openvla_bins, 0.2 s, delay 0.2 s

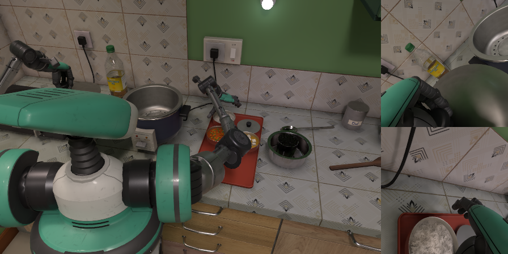R 147 -71 1366, 2 77 64, 79 -40 46, 96, tips 15 -33 109, 21 127 109, 4 129 110, -13 127 108, -29 121 88. L -477 -148 1114, -1 76 65, -39 59 -70, 15, tips 14 -28 124, 21 -57 124, 4 -59 125, -12 -56 121, -27 -57 110. Base. Camera 879, -2 -78 -63

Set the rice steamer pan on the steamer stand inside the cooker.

128 137 135 128 128 128 255 128 125 126 128 129 127 128 130 127 128 128 128 128 128 128 128 128 128 128 128 128 0 128 128 128 128 128 128 128 128 128 128 128 128 128 128 128 128 128 128
